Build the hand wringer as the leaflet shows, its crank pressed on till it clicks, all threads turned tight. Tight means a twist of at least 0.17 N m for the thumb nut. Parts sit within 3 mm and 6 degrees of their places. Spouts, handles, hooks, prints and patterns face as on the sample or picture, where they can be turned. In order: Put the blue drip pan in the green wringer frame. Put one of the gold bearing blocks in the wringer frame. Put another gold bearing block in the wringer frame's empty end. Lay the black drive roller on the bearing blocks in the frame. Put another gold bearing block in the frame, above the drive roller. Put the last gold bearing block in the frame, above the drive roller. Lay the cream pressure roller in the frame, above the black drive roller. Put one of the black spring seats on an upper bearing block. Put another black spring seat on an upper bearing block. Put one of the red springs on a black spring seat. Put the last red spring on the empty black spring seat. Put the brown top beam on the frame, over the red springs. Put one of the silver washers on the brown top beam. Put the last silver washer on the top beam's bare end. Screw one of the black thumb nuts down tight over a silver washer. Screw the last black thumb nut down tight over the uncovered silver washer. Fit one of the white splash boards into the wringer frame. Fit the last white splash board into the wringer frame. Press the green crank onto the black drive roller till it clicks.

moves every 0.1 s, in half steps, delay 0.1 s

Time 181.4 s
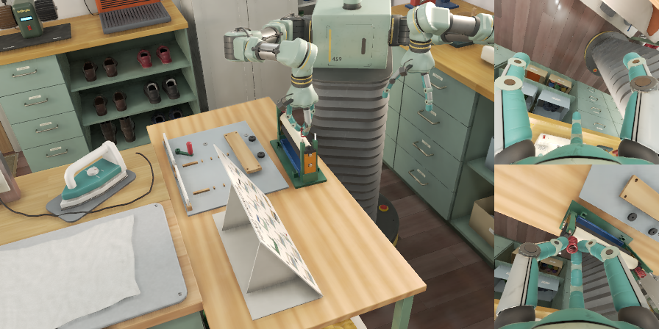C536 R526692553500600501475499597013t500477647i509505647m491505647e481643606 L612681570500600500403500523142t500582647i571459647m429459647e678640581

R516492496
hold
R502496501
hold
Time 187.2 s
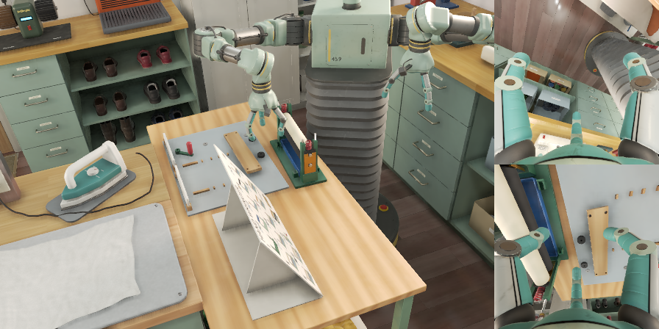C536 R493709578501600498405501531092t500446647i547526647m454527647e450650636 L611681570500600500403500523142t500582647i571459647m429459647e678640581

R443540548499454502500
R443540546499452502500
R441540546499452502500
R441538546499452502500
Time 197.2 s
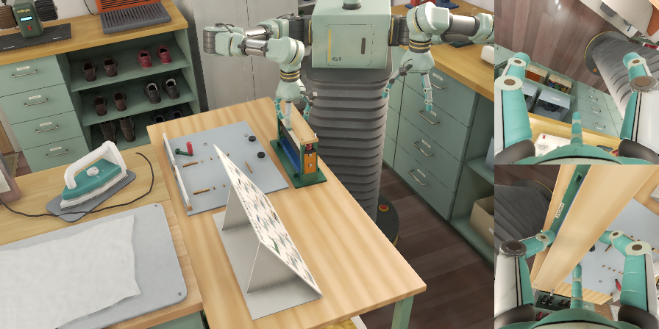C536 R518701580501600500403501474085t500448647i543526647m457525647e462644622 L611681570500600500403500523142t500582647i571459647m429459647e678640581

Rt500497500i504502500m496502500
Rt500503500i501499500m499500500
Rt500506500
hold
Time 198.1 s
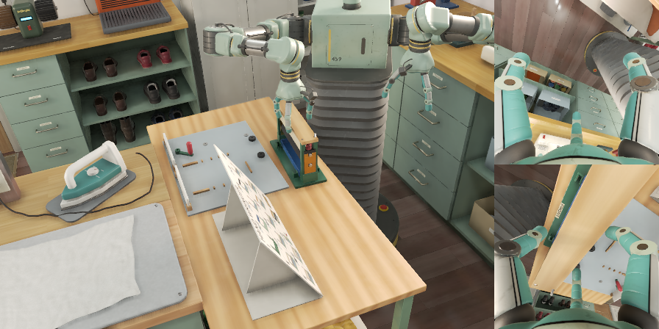C536 R519701580501600500403501474110t500437648i554531648m446532648e462644622 L611681570500600500403500523142t500582647i571459647m429459647e678640581

Rt500482498i517510498m483509498
Rt500488498
Rt500493498
Rt500498500m499501500
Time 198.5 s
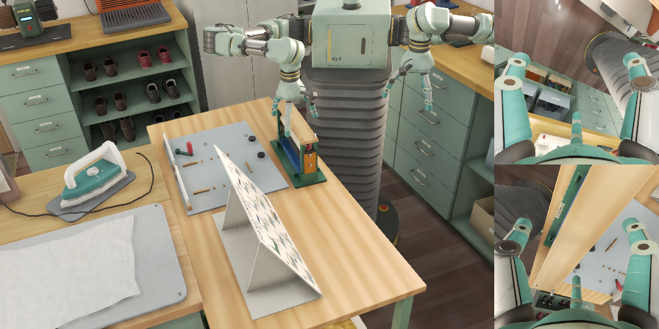C536 R519701580501600500403501474142t500418647i571541647m429540646e462644622 L611681570500600500403500523142t500582647i571459647m429459647e678640581

hold
R499488502t500513500i493495500m508496500
R499470502i489494500m511494500
R493450510t500510499i490494500m510495500
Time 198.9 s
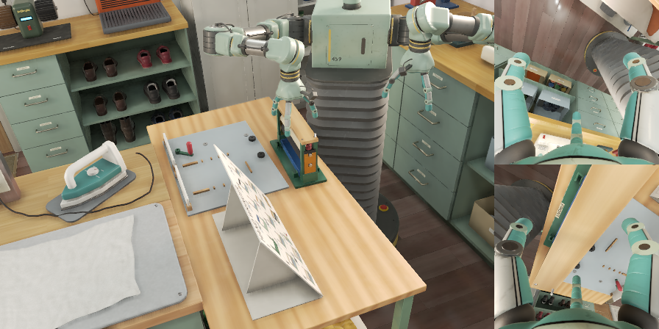C536 R519699579501600500403501474131t500428647i564537647m436537647e462643622 L611681570500600500403500523142t500582647i571459647m429459647e678640581

R480434526500502500500t500506500i490495500m509495500
R459438551499504502500t500506500i490494500m510494500
R435452575t500505500i490494500m509494500
R417474595500504500500t500506500i490494500m509494500
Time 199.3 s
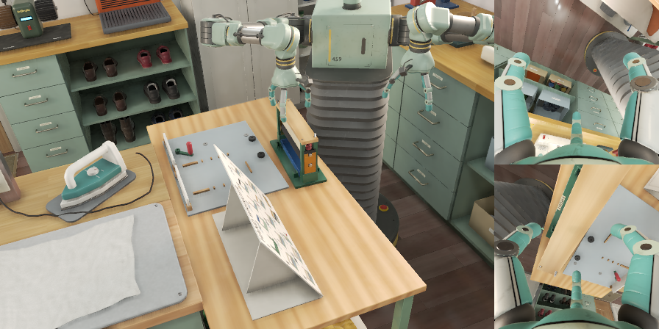C536 R513689586500600500403500476108t500436647i552530647m447530647e457637630 L612681570500600500403500523142t500582647i571459647m429459647e678640581

R409486603500506500500t500507500i490494500m510494500
R408494605502506501500t500508500i490494500m510495500
R409496603502506501500t500508500i490494498m510495499
R411502602502506501500t500508499i490494493m510494494
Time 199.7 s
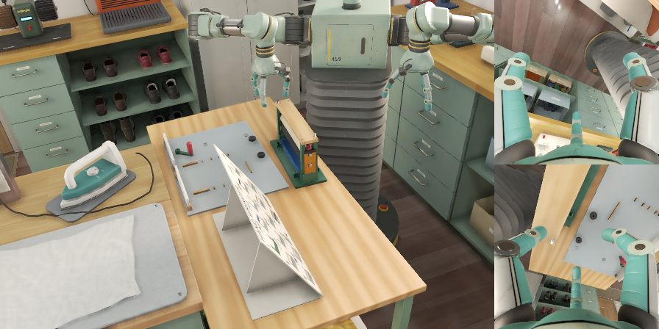C536 R497688604501600500402501479084t500445647i541523646m459524647e445639651 L611681570500600500403500523142t500582647i571459647m429459647e678640581

R411512602t500508500i490494490m510494491
R419534596501506502500t500508500i489494488m511493487
R428562586t500512494i490494492m510494491
R446590566501506502500t500512491i491495496m510495495
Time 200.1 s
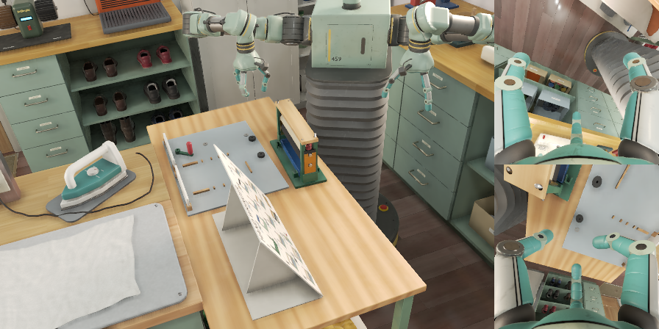C536 R482693620500600500402500482056t500456645i527516634m472516634e438648674 L611681570500600500403500523142t500582647i571459647m429459647e678641581

R465612542t500511488i492495498m509495498
R481626522500506500500t500512491i495497499m505497499
R493632509t500509495i495497500m505497500
R501624504500506500500t500507498
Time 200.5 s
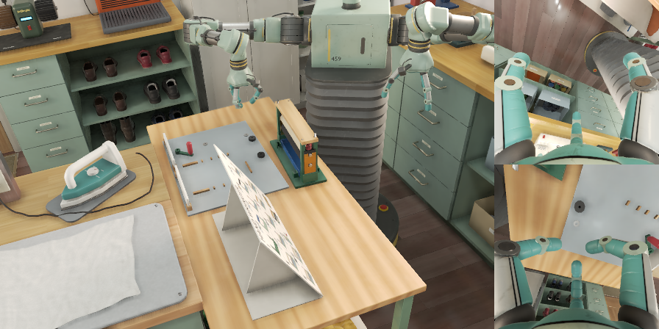C536 R477715626500600500401500485034t500471633i520511632m480511633e436658683 L611681570500600500403500523142t500582647i571459647m429459647e678641581

R503606503499504502500t500505499i498499500
R503582503t500505500
R501560502498502501500t500506500
R501540502t500503499i497498498m503498498
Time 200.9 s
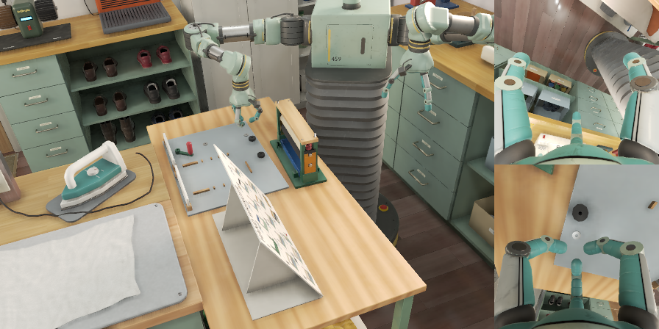C536 R477731626500600501401500487026t500478633i518510633m483510633e436663682 L611681570500600500403500523142t500582647i571459647m429459647e678640581

R502524501t500502500i499500500m500500499
R502512501i500501500
Ri501501501m499501501
hold
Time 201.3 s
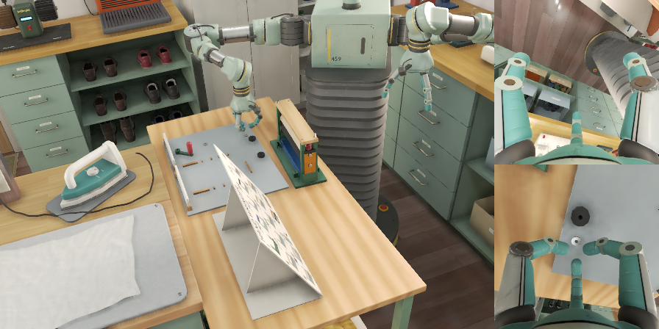C536 R477735626500600500401500488024t500479633i517510632m483510632e436664682 L611681570500600500403500523142t500582647i571459647m429459647e678640581

hold
R501498502
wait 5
R502496501
R504496501
hold
hold
R502498501
hold
hold
R501512502
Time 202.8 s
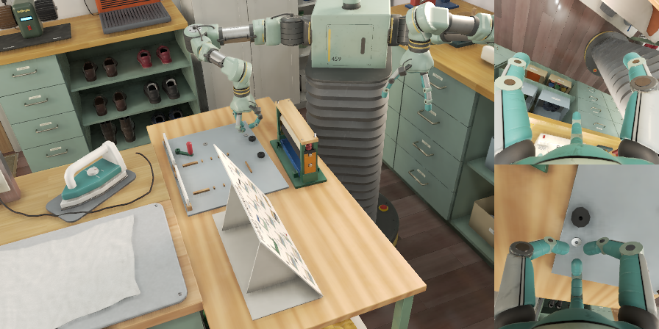C536 R477735626500600500401500488025t500479633i517510633m483510633e436664682 L611681570500600500403500523142t500582647i571459647m429459647e678640581

R501526502
R501536502501500498500e498502485
R502534501
R502524501
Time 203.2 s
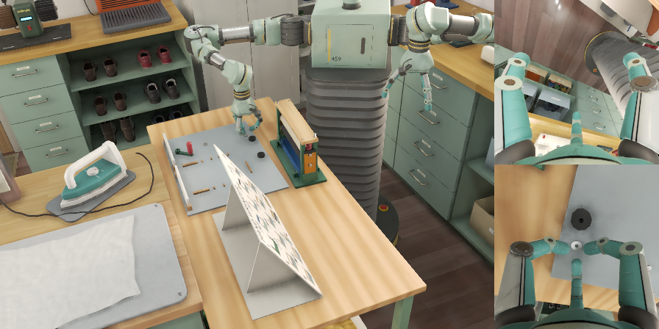C536 R477740626500600500401500488025t500479633i517510633m483510633e436664681 L611681570500600500403500523142t500582647i571459647m429459647e678640581

R501516502
R501508502
R501502502
hold
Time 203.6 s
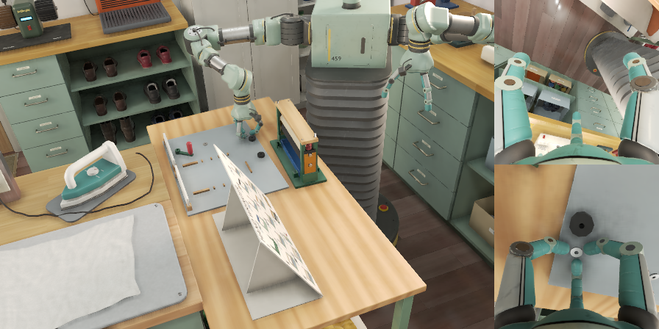C536 R477743626501600500401501488024t500479633i517510633m483510633e436665680 L611681570500600500403500523142t500582647i571459647m429459647e678640581

Ri501500500
hold
Rt500505500i497498500m503498500
Ri496497500m504497500
Rt500505500
Rt500504500i496497500m504497500
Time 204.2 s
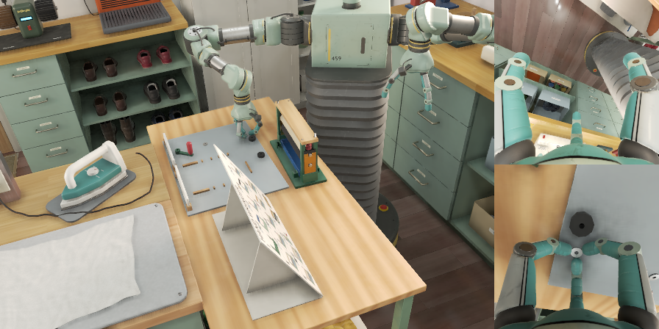C536 R477743626501600500401501488017t500484633i514508632m486508633e436665680 L611681570500600500403500523142t500582647i571459647m429459647e678640581

Rt500504500i496498500m504498500
Rt500504500i496498500m504498500
Rt500500499i499500499m501499499
Rt500502498i496498497m504498497
Rt500502497i495497496m505497496
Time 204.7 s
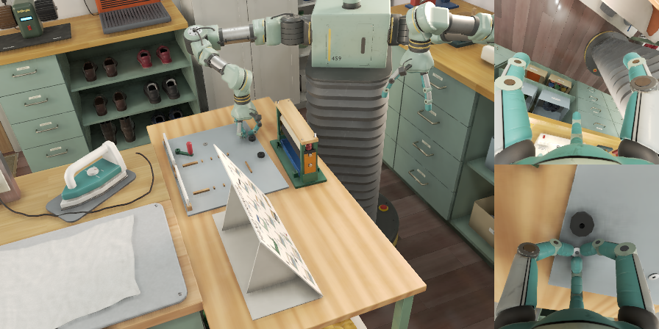C536 R477743626501600500401501488013t500486633i513507633m487507633e436665680 L611681570500600500403500523142t500582647i571459647m429459647e678640581

hold
hold
Rt500502499
Ri495498497
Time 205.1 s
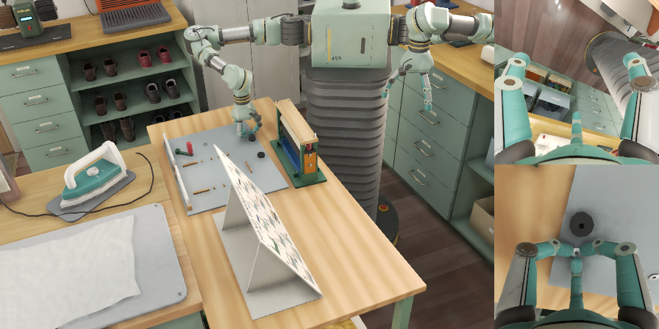C536 R477743626501600500401501488013t500486632i513507632m487507632e436665680 L611681570500600500403500523142t500582647i571459647m429459647e678640581

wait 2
R501490502
R501480502
R502458501
R504440501500504500500
R507416498500512500500
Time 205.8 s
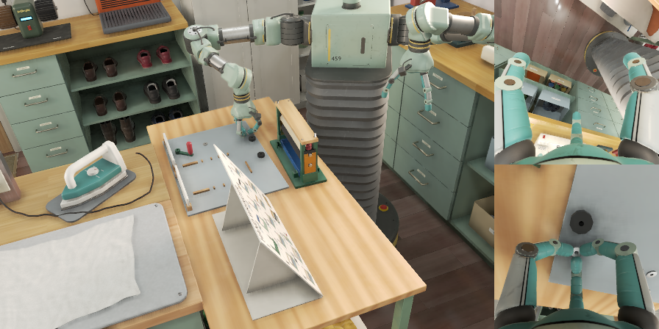C536 R477739626501600500401501488013t500486632i512507632m488507632e436663682 L611681570500600500403500523142t500582647i571459647m429459647e678640581

R514398494500522500500
R523386484499528502500
R534384476502530501500
R547390467502530501500
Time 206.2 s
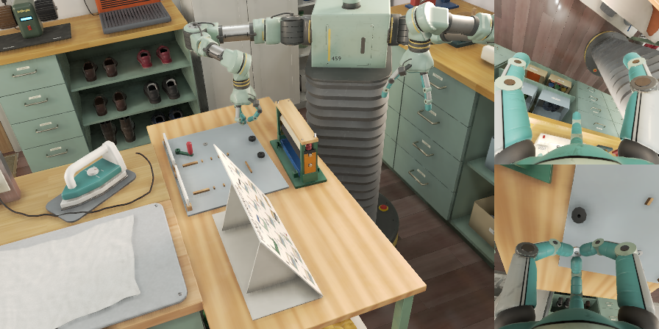C536 R479722624500600500400500500013t500486632i512507632m488507632e437659679 L611681570500600500403500523142t500582647i571459647m429459647e678640581

R556396462502532501500e511444418
R570402466500530500500e519438412
R579408470500530500500
R585412472500530500500
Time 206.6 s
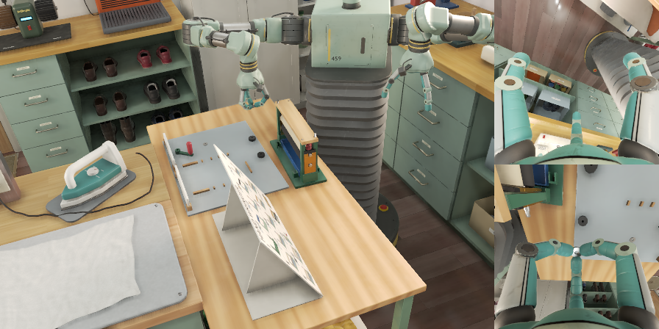C536 R489704618500600500402500519013t500486632i512507632m488507632e439649665 L611681570500600500403500523142t500582647i571459647m429459647e678640581

R586420468500532500500
R580436467500528500500
R569458470500524500500
R550488479500518500500
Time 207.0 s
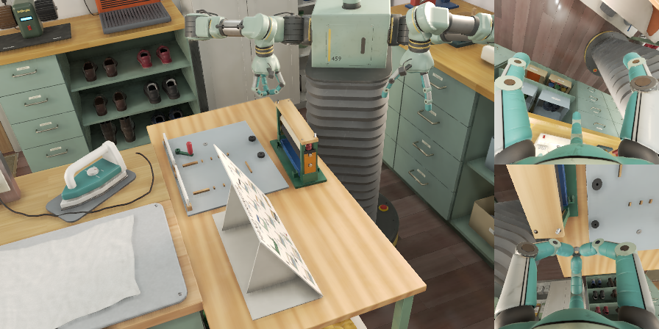C536 R503691612500600500407500536013t500486632i512507632m488507632e446640649 L611681570500600500403500523142t500582647i571459647m429459647e678640581

R530510488501512498500
R514518496499508498500
R504514499
R501508502
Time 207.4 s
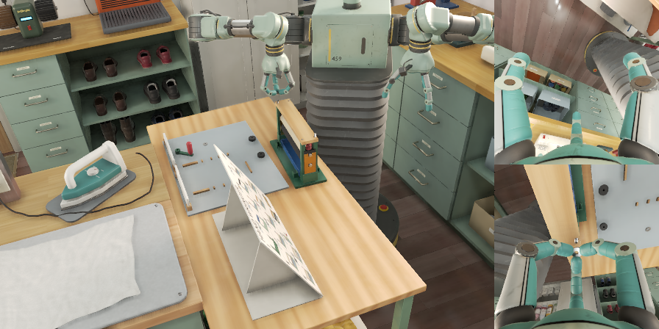C536 R509693609501600500410500543013t500486632i512507632m488507632e448641644 L611681570500600500403500523142t500582647i571459647m429459647e678640581

hold
hold
hold
hold
hold
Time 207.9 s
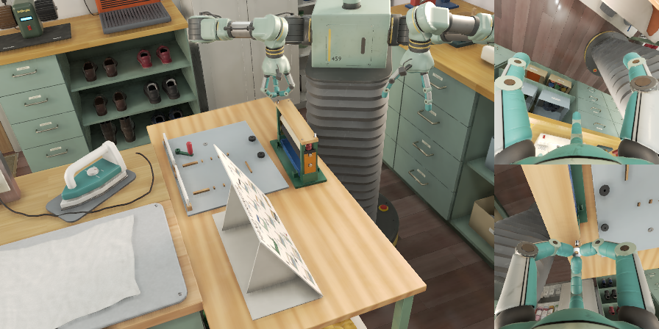C536 R509693609501600500410501543013t500486632i512507632m488507632e448641644 L611681570500600500403500523142t500582647i571459647m429459647e678640581

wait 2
R499504502499500502500
R500510500
R500516500
R502516501
R501518502
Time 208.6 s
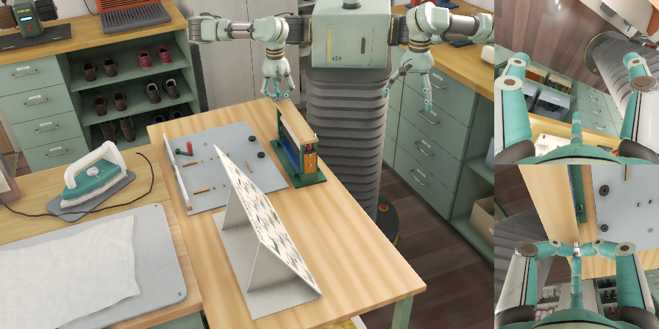C536 R508696609500600500410500543013t500486632i512507632m488507632e448642643 L611681570500600500403500523142t500582647i571459647m429459647e678640581

R501518504
R501518504
R501516502
R501514502
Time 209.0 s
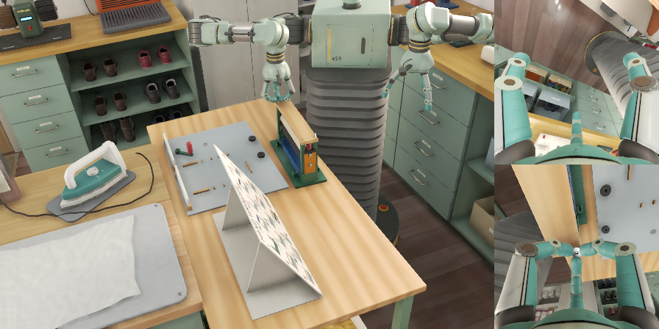C536 R508699609500600500410500543013t500486632i512507632m488507632e447644643 L611681570500600500403500523142t500582647i571459647m429459647e678640581

hold
R499504502
hold
hold
